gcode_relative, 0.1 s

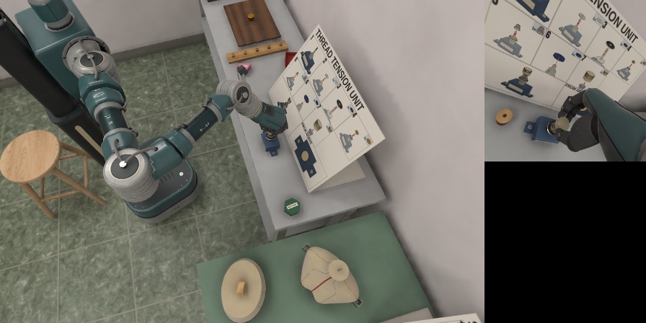R 416 -487 892, 0 1 -100, 81 -58 -1, 16, tips 16 32 124, 24 62 125, 6 62 125, -10 43 56, -22 42 51. Base. Camera 82 -878 1690, 22 39 -89, 82 -57 -5

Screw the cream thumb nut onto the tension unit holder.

G91 G1 X0.2 Y-0.3 Z-0.6 A-0.1 B0.1 C-11.5 S1.1
